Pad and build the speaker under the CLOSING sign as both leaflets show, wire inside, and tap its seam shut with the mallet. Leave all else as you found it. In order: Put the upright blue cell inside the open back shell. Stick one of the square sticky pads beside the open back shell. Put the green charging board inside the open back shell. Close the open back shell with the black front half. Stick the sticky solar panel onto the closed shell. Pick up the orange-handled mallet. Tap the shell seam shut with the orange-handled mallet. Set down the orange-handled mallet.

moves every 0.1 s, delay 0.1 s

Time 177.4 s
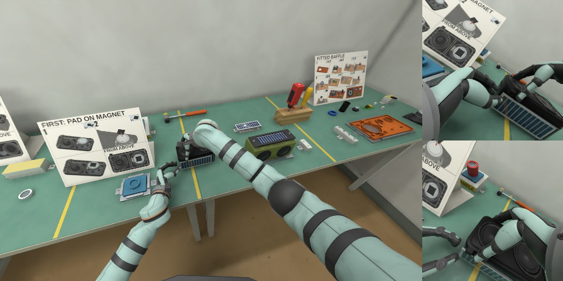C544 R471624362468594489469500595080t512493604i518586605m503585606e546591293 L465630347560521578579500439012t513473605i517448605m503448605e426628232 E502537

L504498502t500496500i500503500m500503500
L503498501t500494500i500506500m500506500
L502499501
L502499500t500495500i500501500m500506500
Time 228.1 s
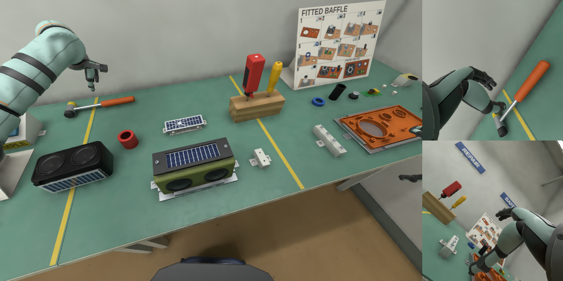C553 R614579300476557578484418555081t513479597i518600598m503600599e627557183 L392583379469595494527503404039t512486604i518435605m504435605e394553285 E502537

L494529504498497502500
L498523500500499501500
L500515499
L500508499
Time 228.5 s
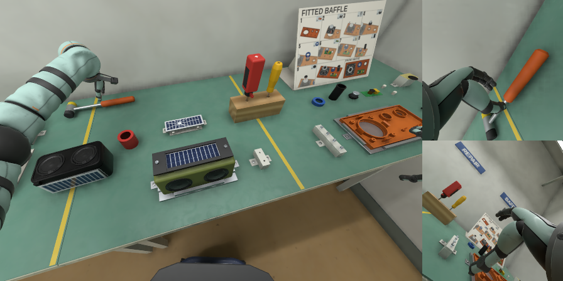C553 R614579300476557578484418555081t513479597i518600598m503600599e627557183 L390595381468594489530500405039t512486604i518435605m504435605e401558289 E502537

hold
L500500499
hold
hold
L501503498
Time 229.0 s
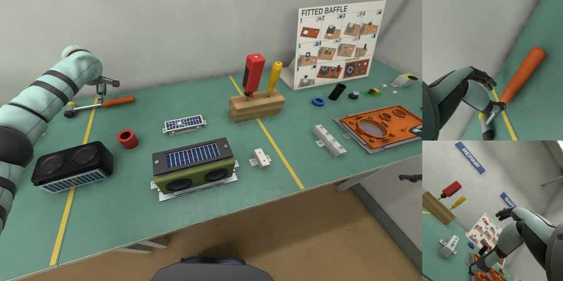C553 R614579300476557578484418555081t513479597i518600598m503600599e627557183 L390597381468594490530500405039t512486604i518435605m504435605e401559289 E502537

L502509498
L501512499
L500512499t501497500i500502500m500503500
L500512498t501491500i500508500m500509500
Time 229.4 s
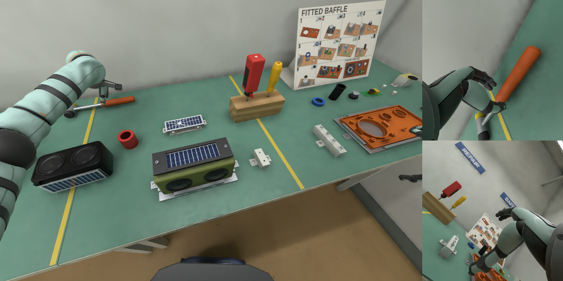C553 R614579300476557578484418555081t513479597i518600598m503600599e627557183 L390601381468594490530500405039t512486604i518435605m504435605e401561289 E502537

L500512498t500488500i500512500m500512500
Lt500494500i500507500m500506500
L500501499t501489497i499507498m500504498
Lt503473489i499516494m500509496
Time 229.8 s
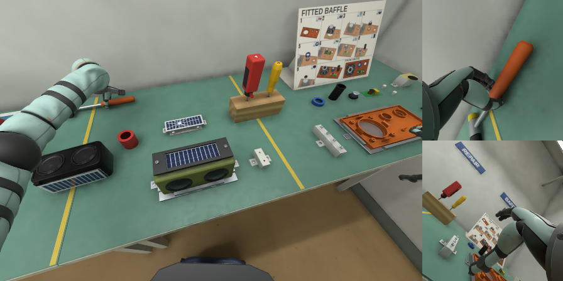C553 R614579300476557578484418555081t513479597i518600598m503600599e627557183 L391606381467594490530500405022t513478605i518444605m504444606e402563289 E502537

L499500498t506460477i499525488m500514493
Lt506461477i499526487m501516493
Lt505462477i499528486m501519492
Lt504479486i498520490m500508497
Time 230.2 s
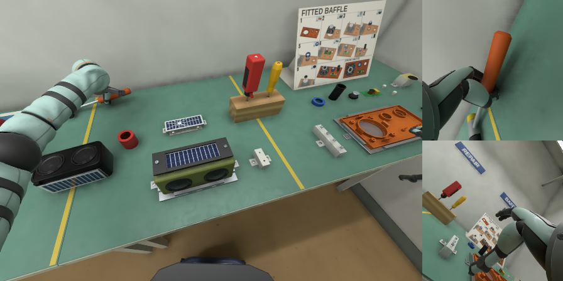C553 R614579300476557578484418555081t513479597i518600598m503600599e627557183 L390606381468594490530500405000t514457597i518454602m504453601e402563289 E502537

Lt504481487i498519491m500506498
Lt504485492i498515494m500504500
Lt503487494i499513495
Lt504483490i498515492m500505498
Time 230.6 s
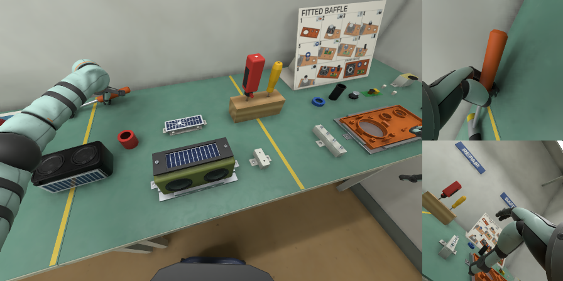C553 R614579300476557578484418555081t513479597i518600598m503600599e627557183 L390606381468594490530500405000t513457598i519455603m504457601e402563289 E502537

Lt504479486i496516491m500506497
Lt505478483i496514491m501507496
Lt505484490i498511494m501505498
Lt505489494i499509496
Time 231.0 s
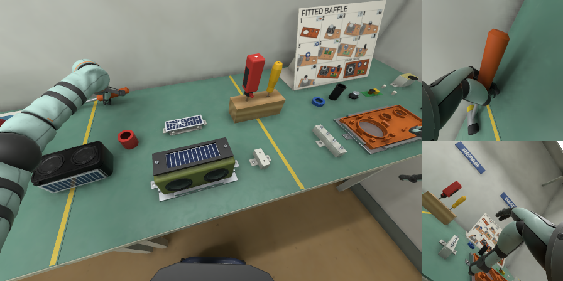C553 R614579300476557578484418555081t513479597i518600598m503600599e627557183 L390606381468594490530500405000t512453597i517459601m503457602e402563289 E502537

Lt503495499i499505499m500502500
Lt503496499
Lt503495498
Lt504494497i499507497m500504498
L499495498
L498490498
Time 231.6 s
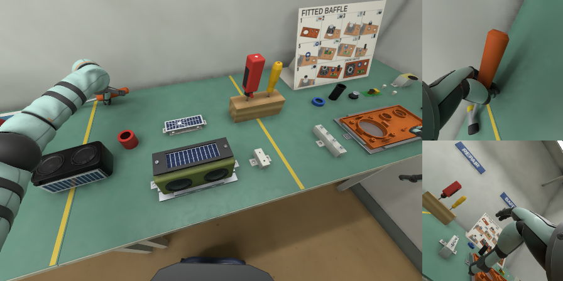C553 R614579300476557578484418555081t513479597i518600598m503600599e627557183 L390606381468594490530500405000t512454598i518458603m503457603e402563289 E502537

L498485498m501503499
L497479498
L496473497t505490495i499509496m501505498
L496469497t506486492i499512494m501507497
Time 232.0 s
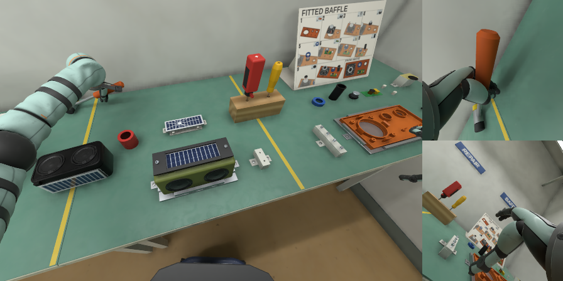C553 R614579300476557578484418555081t513479597i518600598m503600599e627557183 L389601380468594490530500405000t512454598i518459602m503457603e401561289 E502537

L496465498t506483488i498514492m501508495
L497459498t506479484i498516490m500510494
L499458496500501501500t508477481i499519488m500511493e500480502
L500462494t507475479i498520487m499512493e499482500
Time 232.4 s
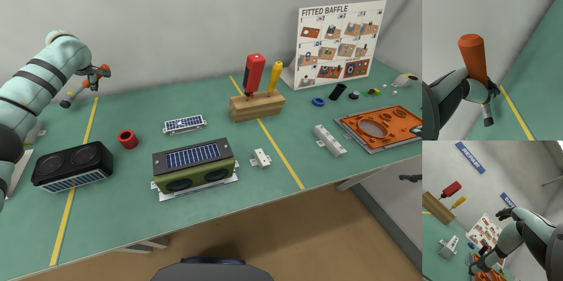C553 R614579300476557578484418555081t513479597i518600598m503600599e627557182 L388586380468594490530500405000t513453598i518460602m505457603e400554289 E502537

L504471489499505503500e494490497
L511482484497511505500i498516490e488497491
L515491481496515507500
L517495480496516507500t508475479
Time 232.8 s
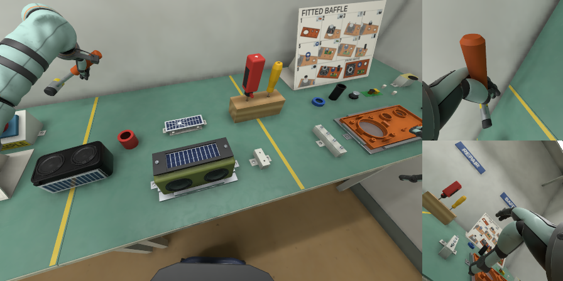C553 R614579300476557578484418555081t513479597i518600598m503600599e627557183 L390574376464593491521499402000t512452597i517463600m504458603e395549286 E502537

L518497480495516507500
L519497482496516508500i498514491
L519497483496516508500t509475479
L518497484496516508500
